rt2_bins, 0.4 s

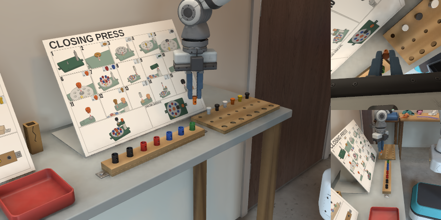R 527 280 84, 0 1 -100, -39 -92 -1, 13. Camera -276 777 424, 83 -42 -38, -46 -89 -3

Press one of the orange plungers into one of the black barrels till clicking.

0 101 193 133 127 127 160 255
